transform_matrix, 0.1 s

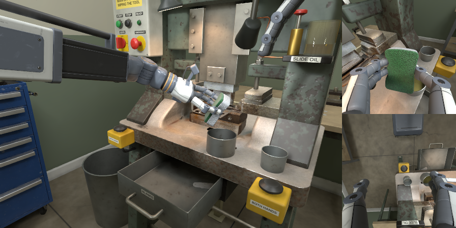R 589 -171 321, 0 0 -100, 0 100 0, 126, tips 0 -75 146, 12 74 147, -12 74 147. L 754 73 143, 61 -65 -45, -78 -58 -22, 45, tips 0 33 146, 12 -29 148, -12 -29 147. Camera 180 -207 329, 74 59 -33, 62 -78 0
right matrix: -1.000 0.001 -0.002 0.589 0.001 1.000 -0.001 -0.171 0.002 -0.001 -1.000 0.321; gripper: 0.126; thumb: 0.000 -0.075 0.146; index: 0.012 0.074 0.147; middle: -0.012 0.074 0.147
left matrix: 0.113 -0.785 0.610 0.754 -0.486 -0.579 -0.655 0.073 0.867 -0.222 -0.447 0.143; gripper: 0.045; thumb: 0.000 0.033 0.146; index: 0.012 -0.029 0.148; middle: -0.012 -0.029 0.147

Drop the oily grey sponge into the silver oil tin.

right matrix: -1.000 0.001 -0.001 0.589 0.001 1.000 -0.001 -0.171 0.001 -0.001 -1.000 0.321
left matrix: 0.088 -0.742 0.664 0.746 -0.338 -0.650 -0.681 0.063 0.937 -0.164 -0.308 0.144; gripper: 0.030; thumb: 0.000 0.027 0.145; index: 0.012 -0.024 0.146; middle: -0.012 -0.025 0.146
